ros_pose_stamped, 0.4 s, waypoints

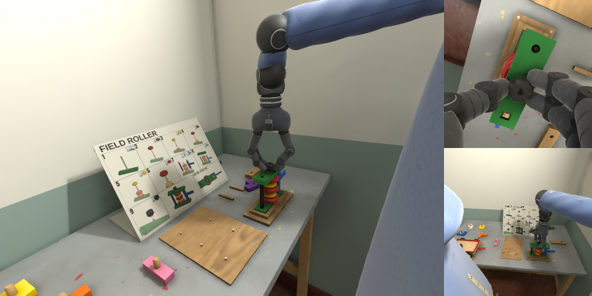R 538 312 156, 0 0 -100, 6 100 0, 18, tips 0 -21 176, 15 20 177, -15 21 177. Base. Camera -71 275 423, 90 28 -32, 28 -96 -7
pose: {position: {x: 0.5380, y: 0.3121, z: 0.1561}, orientation: {x: -0.029, y: -1.000, z: 0.000, w: 0.002}}
gripper: {position: 0.0185}
thumb: {thumb_x: 0.0000, thumb_y: -0.0205, thumb_z: 0.1763}
index: {index_x: 0.0152, index_y: 0.0202, index_z: 0.1774}
middle: {middle_x: -0.0152, middle_y: 0.0206, middle_z: 0.1772}
base: {forward: 0.0000, left: 0.0000, turn_left: 0.000}

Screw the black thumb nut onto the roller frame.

pose: {position: {x: 0.5366, y: 0.3133, z: 0.1560}, orientation: {x: -0.239, y: -0.971, z: 0.001, w: 0.002}}
gripper: {position: 0.0041}
thumb: {thumb_x: 0.0000, thumb_y: -0.0090, thumb_z: 0.1720}
index: {index_x: 0.0152, index_y: 0.0124, index_z: 0.1750}
middle: {middle_x: -0.0152, middle_y: 0.0108, middle_z: 0.1739}
base: {forward: 0.0003, left: 0.0005, turn_left: -0.001}
